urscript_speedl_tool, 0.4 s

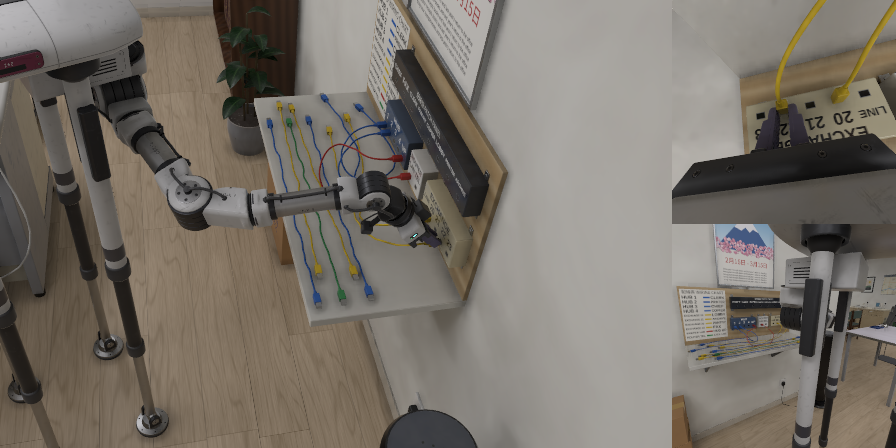R 300 1067 1092, 68 71 17, -23 -1 97, 14. Base. Camera 1988, 6 69 72, 100 -8 0

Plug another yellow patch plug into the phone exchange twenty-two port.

speedl(in_tool([-0.010, 0.000, 0.009, 0.00, 0.00, 0.00]), a=5)
rq_move(255)
set_base([0.000, 0.000, 0.000])
